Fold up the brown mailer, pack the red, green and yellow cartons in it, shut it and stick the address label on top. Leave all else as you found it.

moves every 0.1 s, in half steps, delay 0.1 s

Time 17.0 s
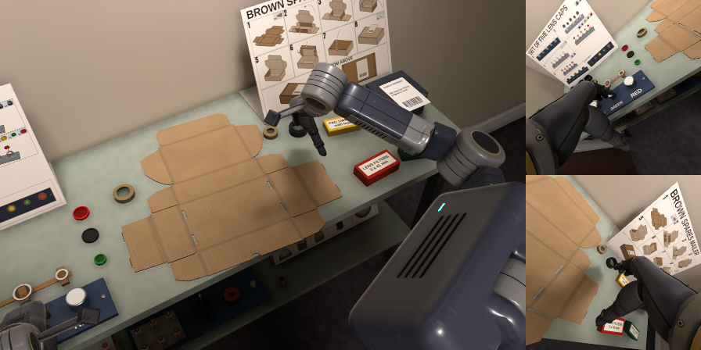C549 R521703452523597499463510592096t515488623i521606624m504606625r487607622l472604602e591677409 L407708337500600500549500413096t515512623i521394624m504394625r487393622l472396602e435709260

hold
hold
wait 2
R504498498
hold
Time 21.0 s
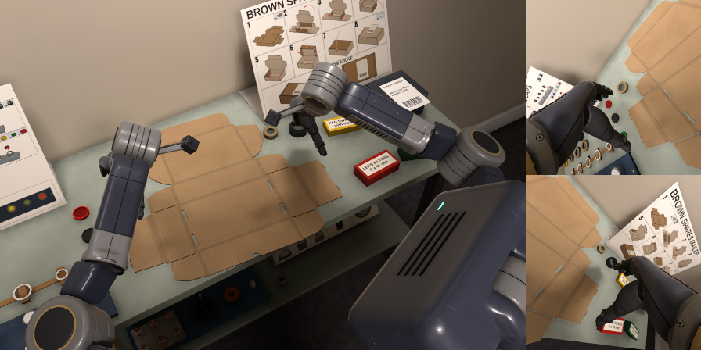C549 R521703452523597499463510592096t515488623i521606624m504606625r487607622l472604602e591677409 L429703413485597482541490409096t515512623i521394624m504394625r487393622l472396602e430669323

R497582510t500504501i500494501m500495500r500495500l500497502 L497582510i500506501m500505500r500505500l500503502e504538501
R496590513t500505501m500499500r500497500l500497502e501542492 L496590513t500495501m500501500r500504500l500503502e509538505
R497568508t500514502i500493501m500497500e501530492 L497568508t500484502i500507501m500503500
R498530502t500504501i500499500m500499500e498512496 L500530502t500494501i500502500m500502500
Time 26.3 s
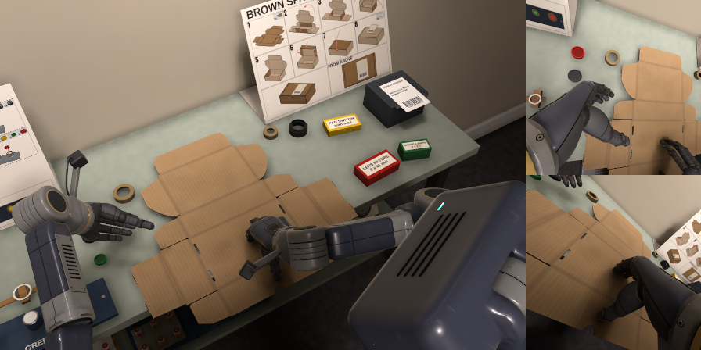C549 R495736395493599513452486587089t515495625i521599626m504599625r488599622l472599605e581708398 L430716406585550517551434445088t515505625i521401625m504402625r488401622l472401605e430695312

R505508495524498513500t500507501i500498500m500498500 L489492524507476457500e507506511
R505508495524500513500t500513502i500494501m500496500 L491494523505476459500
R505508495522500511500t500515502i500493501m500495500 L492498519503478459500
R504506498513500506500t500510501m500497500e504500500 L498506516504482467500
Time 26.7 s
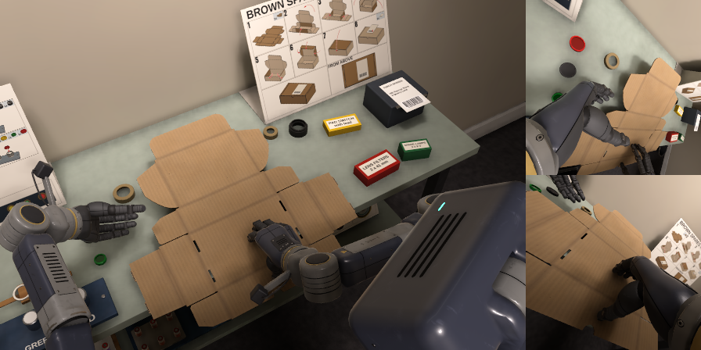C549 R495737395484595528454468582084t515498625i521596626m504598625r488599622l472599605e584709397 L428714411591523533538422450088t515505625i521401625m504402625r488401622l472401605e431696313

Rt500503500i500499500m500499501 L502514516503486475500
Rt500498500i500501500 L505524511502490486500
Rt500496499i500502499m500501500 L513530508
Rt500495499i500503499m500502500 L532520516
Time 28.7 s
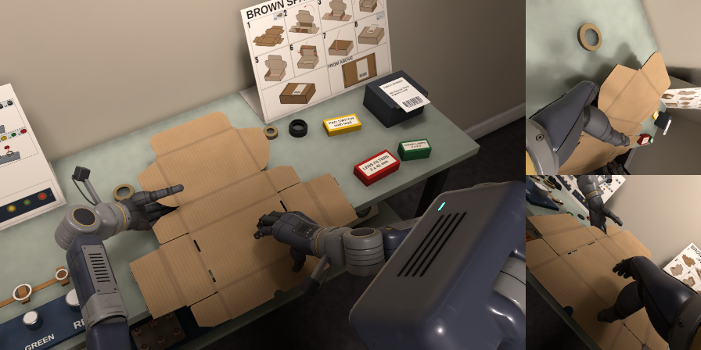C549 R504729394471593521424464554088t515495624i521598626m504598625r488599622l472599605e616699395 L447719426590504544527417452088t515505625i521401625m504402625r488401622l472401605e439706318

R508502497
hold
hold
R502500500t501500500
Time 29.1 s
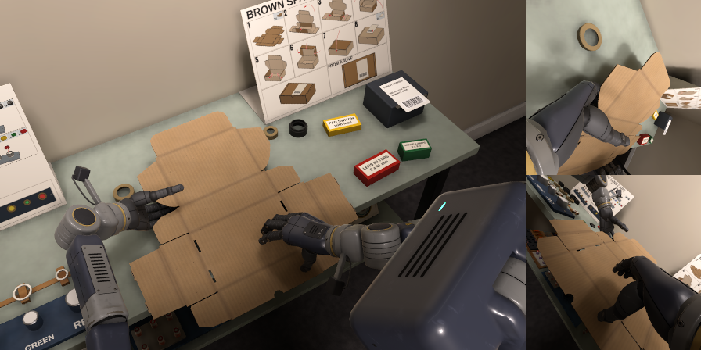C549 R505730393468593519420462547088t515495624i521598626m504598625r488599622l472599605e619698394 L447719426590504544527417452088t515505625i521401625m504402625r488401622l472401605e439706318

Rt517509502i501507498m500504500r500501500
Rt546536496i502518493m500514499r499509498l499502499
Rt557564478i504536480m500534492r498522494l497506497
Rt538582459i505535476m500542484r496531487l492517488
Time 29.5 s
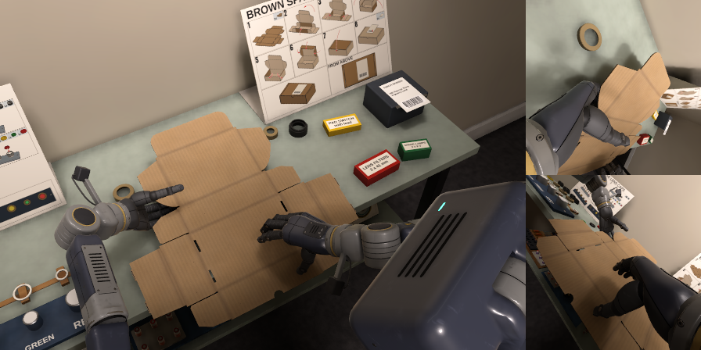C549 R506730394468593519420462547080t547515625i522611621m504608625r487605621l471600605e619698394 L447719426590504544527417452088t515505625i521401625m504402625r488401622l472401605e439706318

Rt499576455m501534482r496529484l490521482
Rr497522483l492517484
Rt481521488i500505495m500508493r499512490l496508491
Rt489507497i500503497m500505495r499508493l498503496
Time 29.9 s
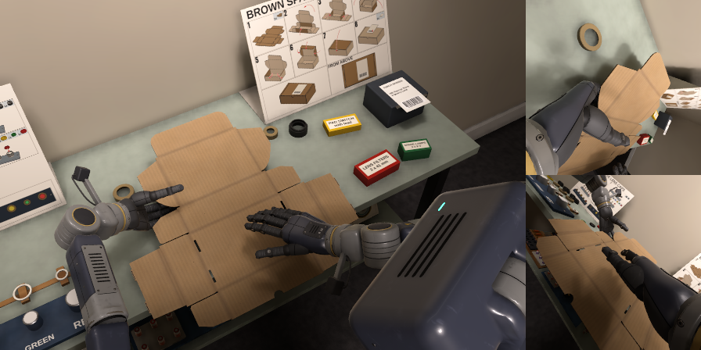C549 R506730394468593519420462547030t563599577i527641600m505648607r483640602l461621588e619698394 L447719426590504544527417452088t515505625i521401625m504402625r488401622l472401605e439706318

R500504498t497502499m500504496l499502497 Li500501500
R500528498t498502499l499501498
R502552498
R502564500
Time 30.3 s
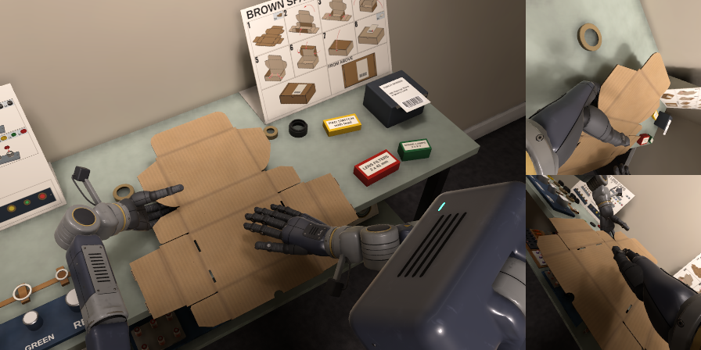C549 R505733394468593519420462547030t557603575i527643597m504653602r482645597l460623585e619700393 L447719426590504544527417452088t515505625i521402625m504402625r488401622l472401605e439706318

R500564500t501500500
R500552498t499500500 Li500499500
R502538498498500498500e499510492
R502532498498500496500
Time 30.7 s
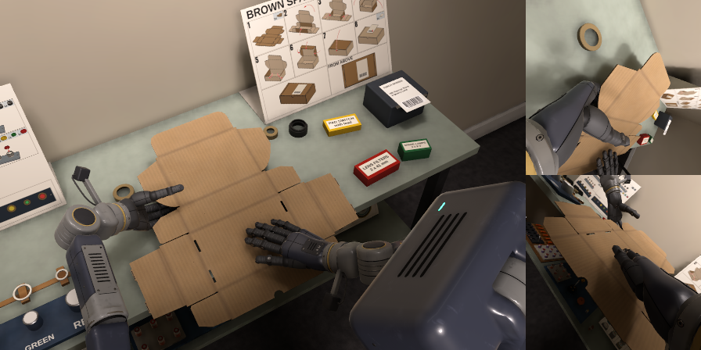C549 R505747394468593519420463547029t556604574i527643597m505653602r482645597l460623585e621708387 L447719426590504544527417452088t515505625i521402625m504402625r488401622l472401605e439706318

R502532498r501497503 L501498496502502502500
R502534498498500496500r501496504 L506494485510512513500
R504536498i501500500r501497503 L513486472519520524500
R504530498495500493500i500498502m501497504r501496505l500499501 L516482466526524527500
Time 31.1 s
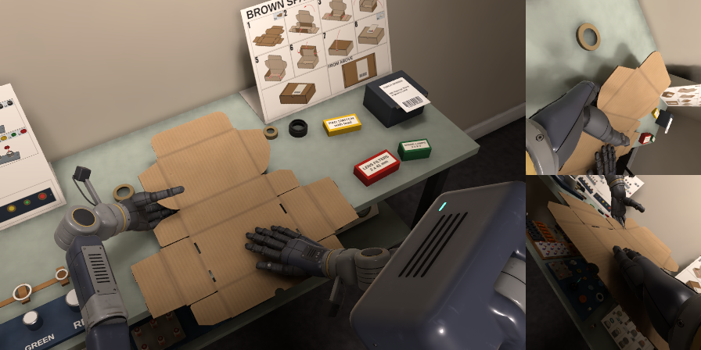C549 R505752394467592520420462547033t556604574i527646594m504658596r481649593l460624584e621711384 L448719424592508539529421446088t515505625i521401625m504402625r488401622l472401605e439707316

Ri500496505m501494508r501496505l500499501 L518480464526524529500
Rt501500500i500495506m501492510r501495506 L518482466526522531500i500502500l501500500
Rl501497504 L520486465526520531500i500503501
Rt499500500m501493509r502492509 L518488466526520531500i500504501
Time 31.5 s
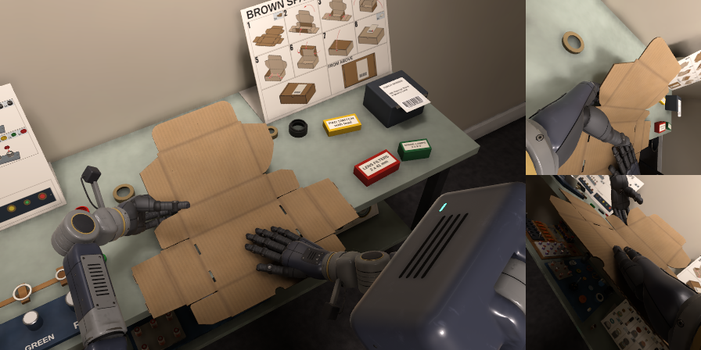C549 R505753394467592520421461547034t556604574i527647592m504658596r482649592l460625582e622712383 L451716415594522526534441426089t515505625i521399625m504402625r488401622l472401605e438711310

Rt499500501i500494507m502492510r502492509l501497504 L516492466526522529500
Rm502491510r502492509 L512498468527526525500i500504501l499500500
Ri501494507m502490511r502492509l501498503 L508502471527528521500e500506488
Ri501494507r502492509 L507506473527530519500i500504501e497502492
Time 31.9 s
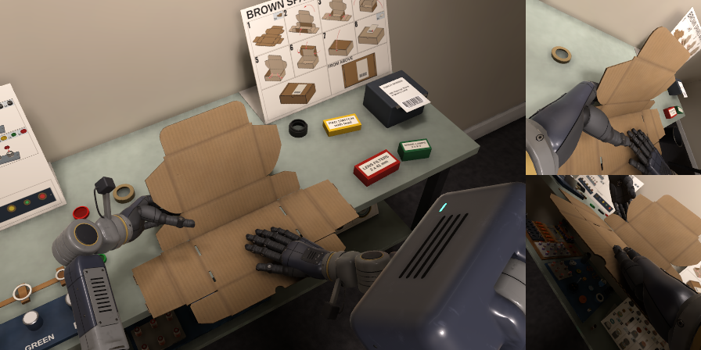C549 R505753394467592520421461547032t556604574i527646593m504656598r482647594l460623584e621711383 L454715408591537516529465411089t515505625i521400625m504401625r488401622l472401605e439714306

Rt500499501i500493508m502490511r501493508l500498503 L505510473527532519500
Ri500493508m502489512l500498502 L505512473527532519500i500505501
Ri500493508r501493508l500499501 L505514473527530521500
Ri500492509m502488512r501493508l500498502 L507518475525528523500i499506501
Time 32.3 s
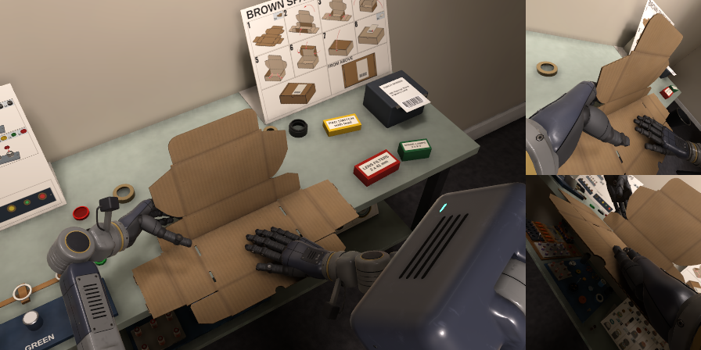C549 R505753394466592520421461547032t556604574i527645594m504656599r482646595l460623586e621712383 L454717403588547505513485402089t515505625i521399625m504401625r488401622l472402606e439714305

Rt499500501m502488512r501492509l500499501 L507518477523528523500i499507501
Ri500492509 L504516483519530524500
Rm501488512 L500516488515534524500
L499512490513536525500i500506501
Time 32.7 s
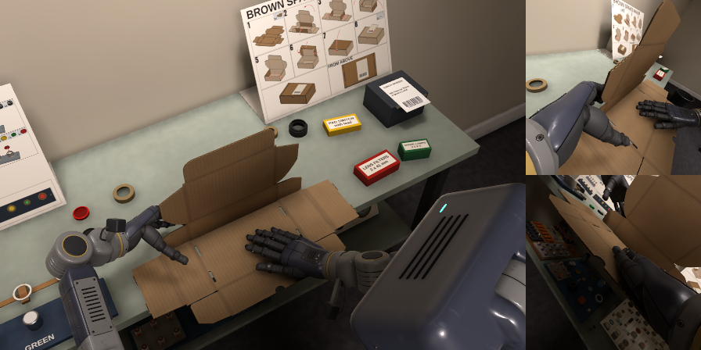C549 R505752394466592521421460546031t556603575i527644596m504654601r482645597l460621587e621712383 L455722397577564495489506401088t515505625i521401625m504401625r488401622l472402606e439713307

Rt499501500i500492508m502488512l500500499 L499510492513536523500
L499510494513538523500
Rt500500499m502488513r501492508l500500498 L500508496513540521500
Ri500492508l500501498 L500506498513540521500
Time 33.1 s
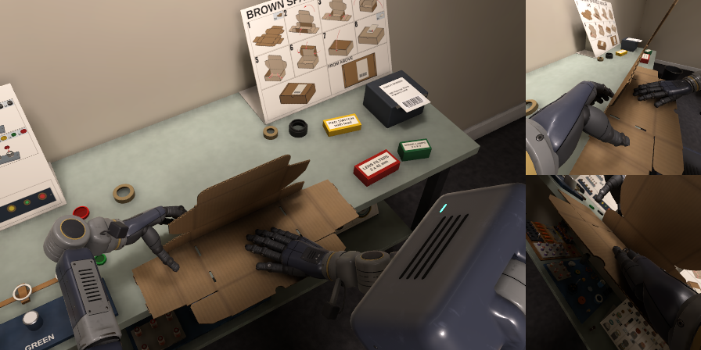C549 R505752394466592521421460546030t555604575i527644596m504654601r482645597l460621587e621712383 L453725396561577483460512409088t515505625i521402625m504401625r488401622l472402606e437707314

R505526495t500500499l500501498 L500504498512538519500i500504501e494458535
Rm502487512l500501497 L500504500512538519500
Rt499501500m502486513l500502496 L502506500512540519500i500503501
R505526495t498501500m502487512l500503494 L504508500513540521500
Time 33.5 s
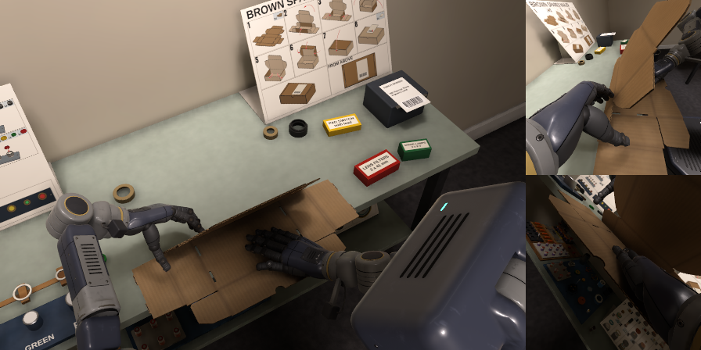C549 R505752394466592521421460546030t556603574i527643597m504654602r482645598l460621587e622712383 L453726396544587476434513426087t515505625i521403626m504401625r488401622l472402606e437698321

Ri500492508l500504494 L502508500513538521500i500503501
Rt501499500r502493508l499504493 L504512498512530519500i500502500
Rt501500500l499502498 L505518495512520517500
L505528493508510513500
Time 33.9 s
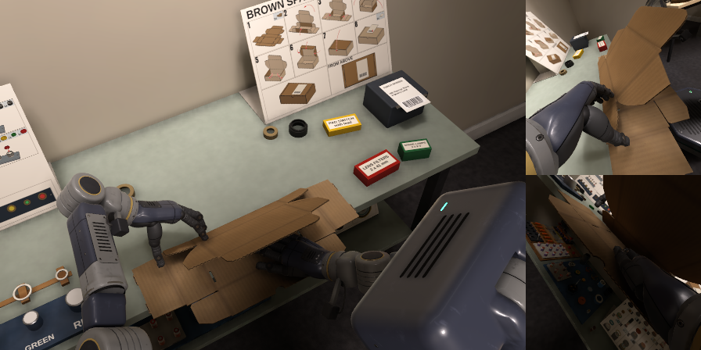C549 R505752394466592521421460547030t555604574i527644596m504654601r482645597l460624584e621712383 L452728396525594477416509446088t515505625i520402625m504401625r488401622l472402606e438695325

Rr501494507 L505536493i501504501
L505534495
Rt501500500i500492509r502493507l500499501 Li501507502
Rm502486513r502492508
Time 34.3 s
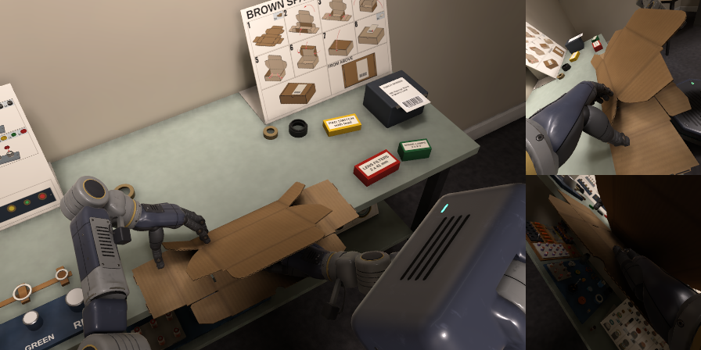C549 R505752394466592521421460547030t556604574i527644596m504654601r482645597l460625583e621712383 L452730395523595480415510448090t515505625i521398624m504401625r488401622l472402606e438697324

Rr502493507l500499501 Li500509502
Ri500492508r502493506l500499501
Rt499500500i500491509m502486513r502493507 L505528495i500510502
Rr502492507 L505534495
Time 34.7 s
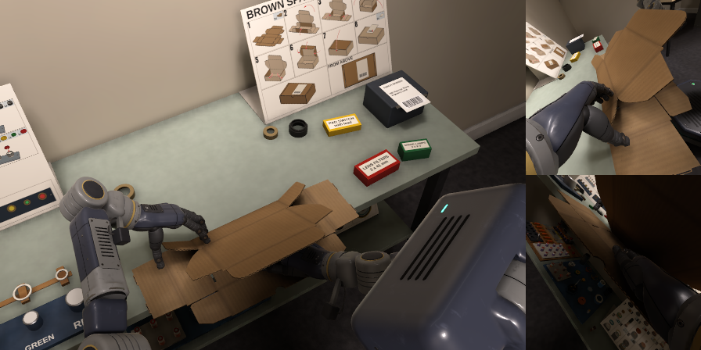C549 R505752394466592521421460547030t557604574i527644597m504654601r482645597l460623585e621712383 L452730396524595481415511448089t515505625i521399625m504401625r488401622l472402606e438697324

Rm502486514 L505538495
L507538495i500512503
Rr501493507 L507538495
Rr501494507 Li500515503
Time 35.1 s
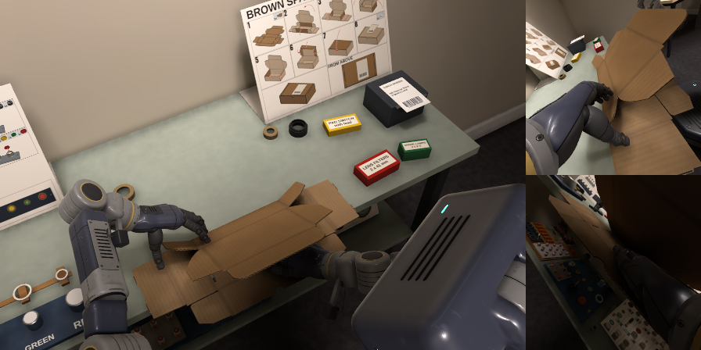C549 R505752394466592521421460547030t556604574i527644597m504654601r483644597l460623585e621712383 L452731396526595482416513448091t515505625i521397624m504401625r488401622l472402606e438697324

L509534493492504513500i500517503
Rr501493508 L509532493i500518503
Rm503485514 Li501519503
Li501519503
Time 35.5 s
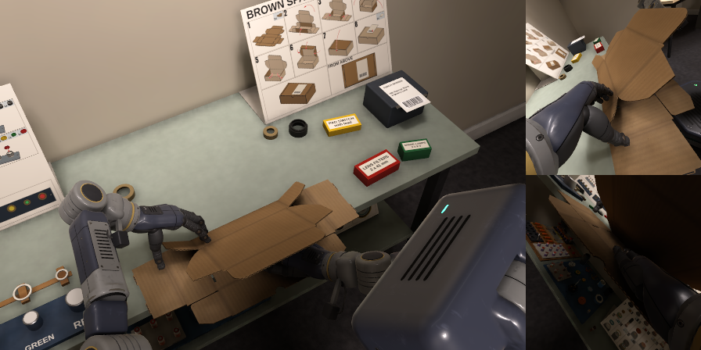C549 R505752394466592521421460547030t556604574i527644597m504654601r482645597l460623585e622712383 L452731396526595482416513448090t515505625i521397624m504402625r488401622l472402606e438698324

Li501520503
Li501521503
Rm503485514 Li501522503
Li501522503
Ri500491508 Li501523503
Rm503484514
Li501524503
Ri500490509 L507538491i501525503
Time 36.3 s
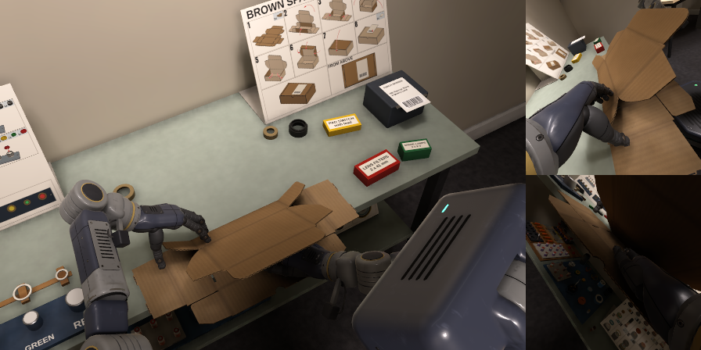C549 R505752394466592521421460547029t556604574i527643597m504654602r482645598l460623585e621712383 L452731396526595482416513448090t515505625i521398625m504402625r488401622l472402606e438698324

L507540491i501526502
Ri500490510 L505544489i500526502
L505546489i500526502
Li500527502
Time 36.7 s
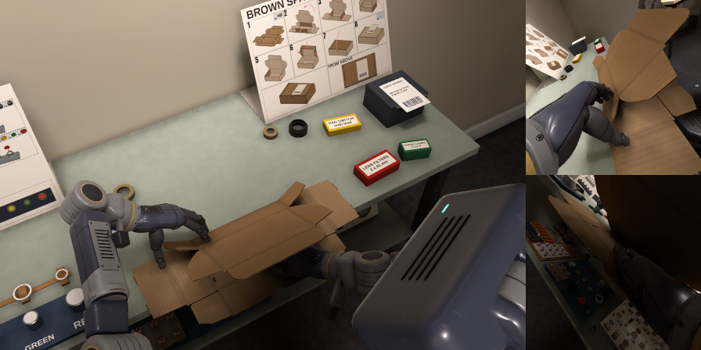C549 R505752394466592521421460547029t556604574i527643597m504653602r483645598l460623585e621712383 L452731396527595483416514448090t515505625i522399625m504402625r488401622l472402606e438698324

hold
Li499528502
Li499529502
hold
Rm503485515 Li499530502
Rr501494506
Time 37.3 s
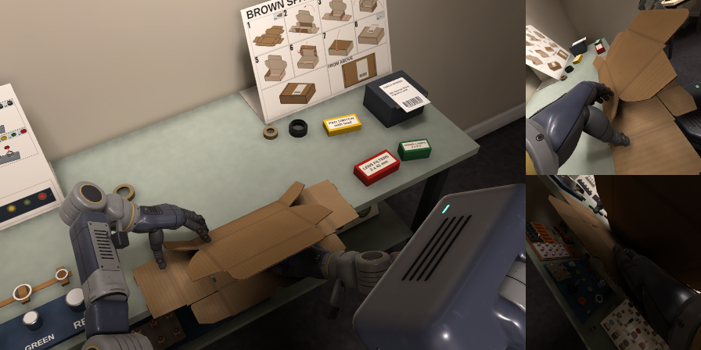C549 R505752394466592521421460547029t556604574i527643597m504653602r483645598l460623585e621712383 L453731396527595483416515448089t515505625i522399625m504402625r488401622l472402606e438698324

Li499531502
Rm502486514
Rm502486513 Li499532502
Ri499490510
hold
Rm503485514 L504542487
Ri500491510m503484514 L504524487
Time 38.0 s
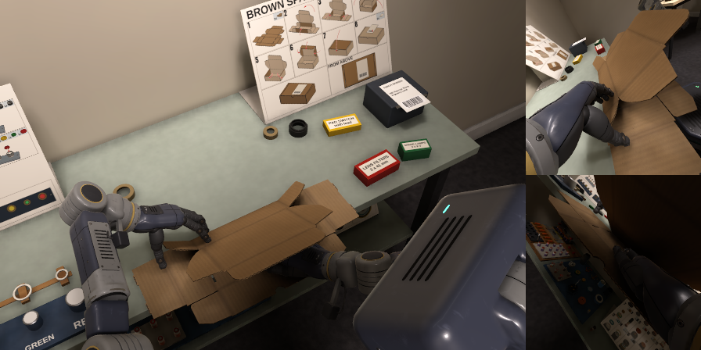C549 R505752394466592521421460547030t556604574i527643597m504654602r483645597l460623585e621712383 L453731397528595483416515448089t515505625i521400625m504402625r488401622l472402606e438698324

L502506488
L499494490487498512500
Ri499492509m502484514r500494507 L495490491486492504500
Ri499492509 L496492497485486496500i502514500e496490500
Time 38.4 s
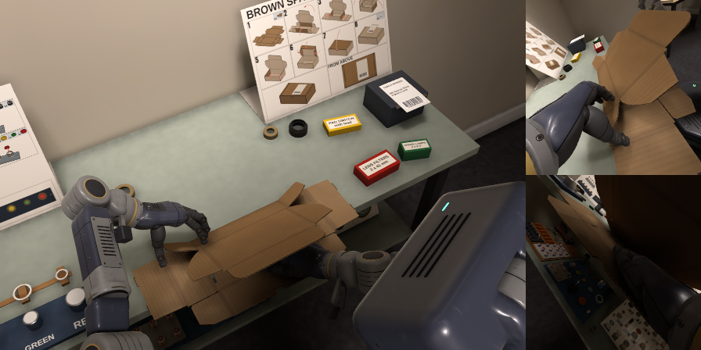C549 R505752394465591521421459546029t556604574i528643597m505653602r483644598l460623585e622712383 L453728396525594479417510446079t515505625i519420627m504402625r488401622l472402606e438697324

L494494501485478490500i502503500e494492499
Ri499490509m502484514r500495505 L493496505486474486500i502495500
Ri499492508r500494506 L495496507488472483500i501490500
Rm501484514r500495505 L495498507488472485500i501486500
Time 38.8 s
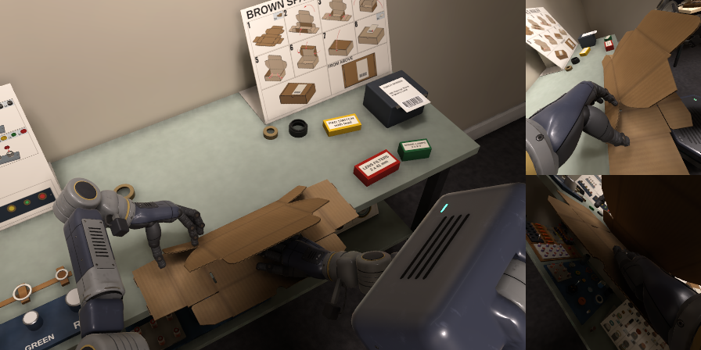C549 R505752394465591521421459546029t556604574i527643598m505652602r482644599l460623585e622712383 L452726396538589475428512432077t515505625i521424627m504402625r488401622l472402606e437697323

Ri499492507 L495500509490472487500i501485499
Rr500495504 L497502510490470487500i500486498
Rr500496504 L497502510490470487500i500489498
L495504511490470487500i499492498
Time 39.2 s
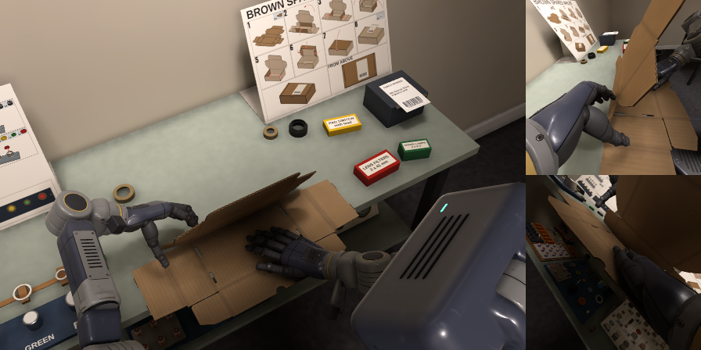C549 R505752394465591521421459546029t556604574i526643598m504653602r482644598l460623585e622712383 L452726398551583478444512418085t515505625i522408626m504402625r488401622l472402606e437700320

Rr500495505 L497506510490470485500i500495499
Ri500492508m502484515r500496504 L498508512490472485500i500498500
L496510515490472485500i500501501
Rr501496505 L496514517490472485500
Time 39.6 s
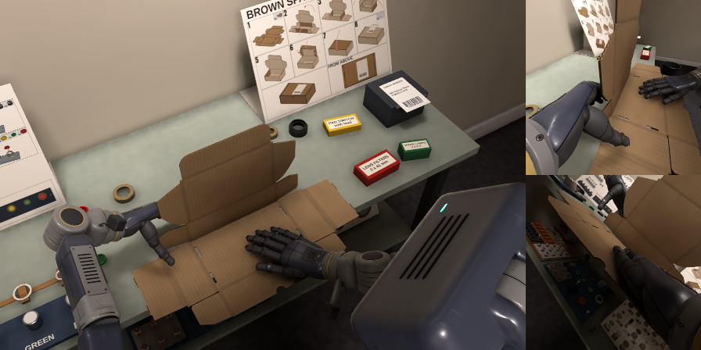C549 R505752394465591521421460546029t556604574i526643597m504653602r482644598l460623585e622712383 L451727402565574485468510406089t515505625i522399625m504402625r488401622l472402606e438706316

Rm502485514 L496516517490474485500
Ri500492508r501496505 L497512510495484491500
hold
Rr500496504
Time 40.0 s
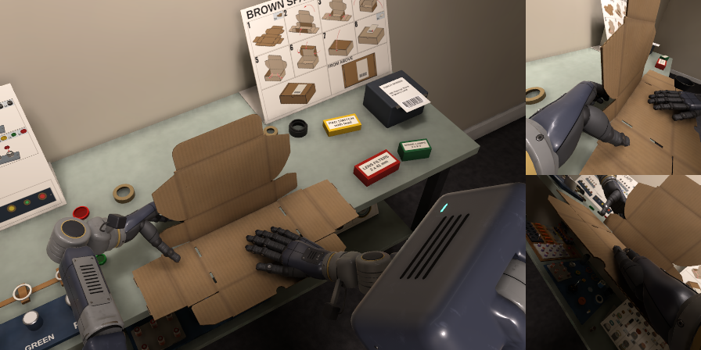C549 R505752394465591521421460546029t556604574i527643597m505653602r482645598l460623585e622712383 L451729405573567492483507402088t515505625i521401626m504402625r488401622l472402606e439708315

L502502498500500500500
hold
L494500497
L464496482e485484494
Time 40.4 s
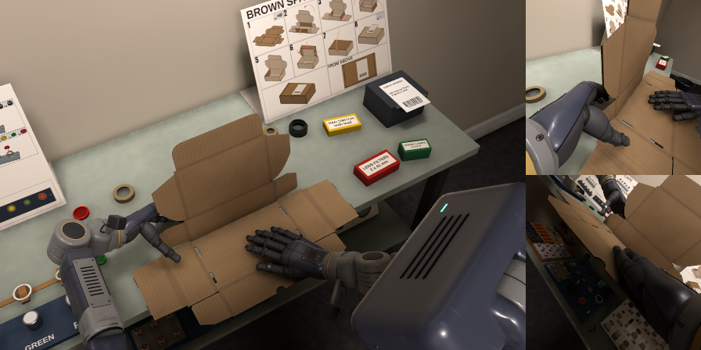C549 R505752394465591521421459546029t556604574i527643597m505653602r482645598l460623585e622712382 L451729404574567492483507402088t515505625i521401626m504402625r488401622l472402606e439709314

R506522497 L433494466e474474489
R506506497r500496504 L418494458
R506484497i500493508 L420494458
R508468497493498493500 L436490460503506506500
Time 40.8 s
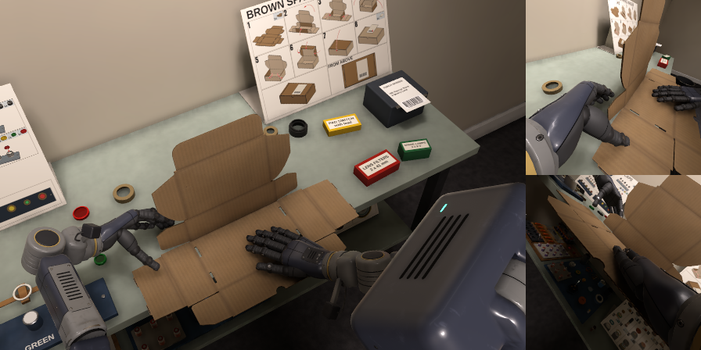C549 R505751394467592520421461547027t556604574i527641600m505651605r483643600l460623585e621710385 L436728397574567492484507402088t515505625i521401626m504402625r488401622l472402606e434703312

R512454497496496499500i499496504m500488510r500502498 L459486463508514513500
R526438499498492512500i500504496m500492507r500503497e541448505 L490482467513522523500
R540428497501486524500i500505494m499506495r500503497 L512482470518528530500
R546426494502484528500i500506493m499512490r500502498 L525484473518532534500
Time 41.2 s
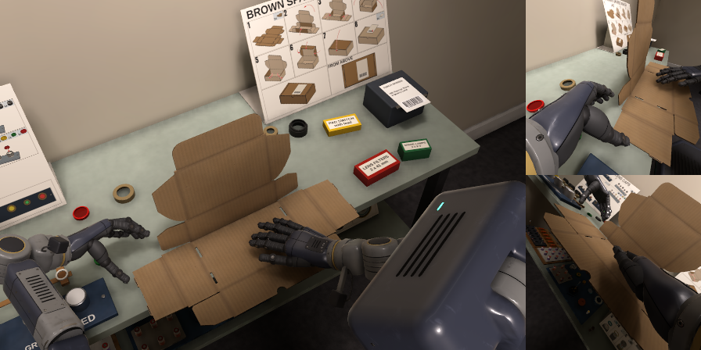C549 R509739394461590517421458544019t555604574i527638603m506638617r482643599l460623585e631700384 L428726390563577489470511405088t515505625i521401626m504402625r488401622l472402606e431700310

R544428495500484530500i500504495m499512489 L527484474520532534500
R542428499500484530500m499508492 L527484474520532534500e493504479
R540434499502484528500m499505494 L525484475520532534500e491500477
R524460497500490518500 L527484474520534534500
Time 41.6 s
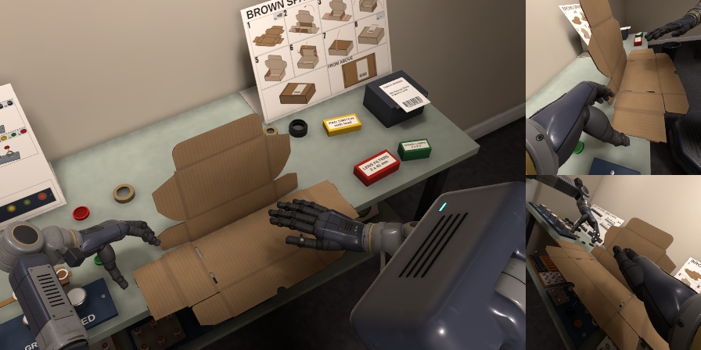C549 R518722393440579511428440534028t555604574i527643597m505651605r482645597l460623585e647689372 L433723384538592490445514418088t515505625i521401626m504402625r488401622l472402606e430702304

R508486497 L529484472518532532500
L527486474518532532500
L530490478518530530500
L534492486518528528500
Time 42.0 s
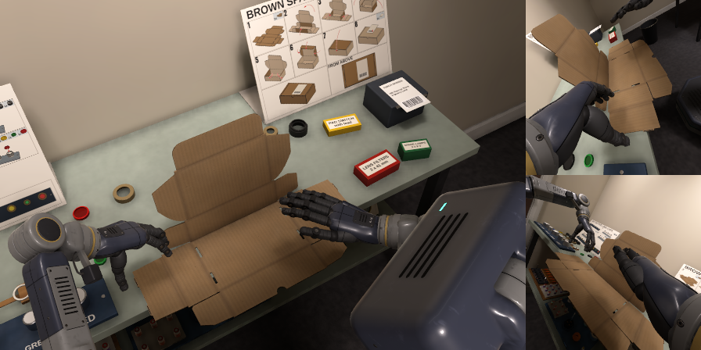C549 R519719393435576509430436532029t555604574i527643597m504653602r482645597l460623585e648688370 L438720379511599498423507436088t515505625i521401626m504402625r488401622l472402606e430704300

L542496497515524524500
L555508517510516515500
L568518540505508507500
L575524555e515504542
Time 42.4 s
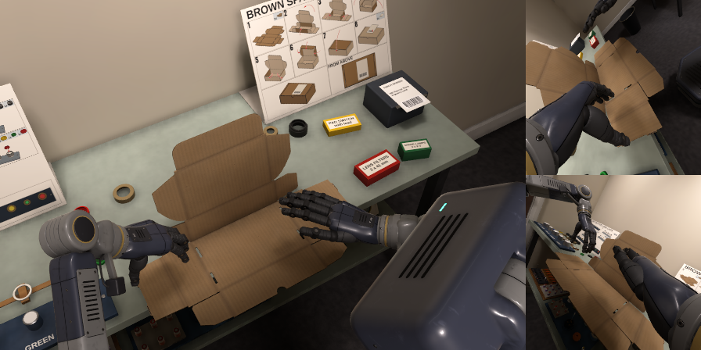C549 R519719392435576509430436532029t555604574i527643597m504653602r482645597l460623585e648688370 L446720380497600507414501449088t515505625i521401626m504402625r488401622l472402606e431705300

L580526560e518502548
L582528560e525502551
L575526555
L546516532
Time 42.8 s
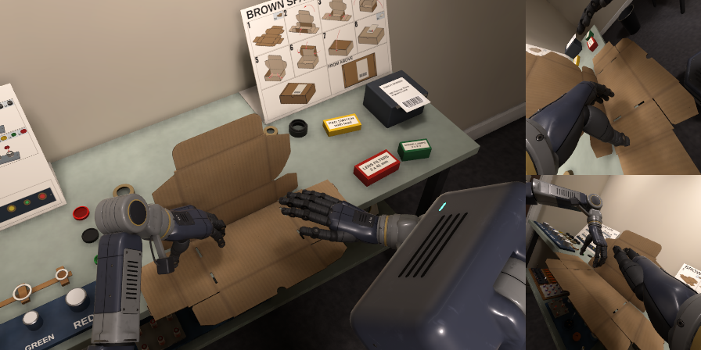C549 R519719393435576509430436532029t555604574i527643597m504653602r482645597l460623585e648688370 L465727395495600507414500450088t515505625i521401626m504402625r488401622l472402606e437706313

hold
hold
L498498498
R500500498
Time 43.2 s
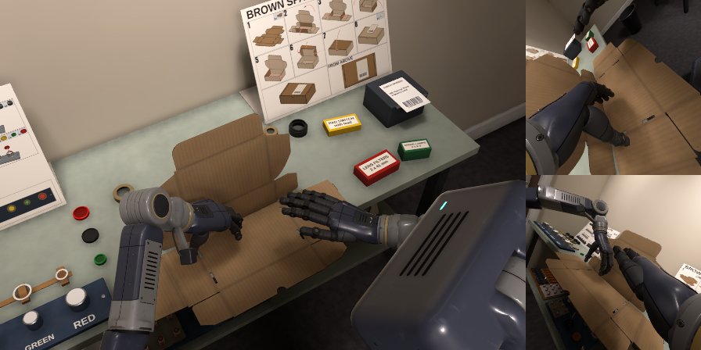C549 R520719393435576509430436532029t555604574i527643597m504653602r482645597l460623585e648688370 L469728398495600507414500449088t515505625i521401626m504402625r488401622l472402606e437706314

hold
hold
R500500498
R498500498
hold
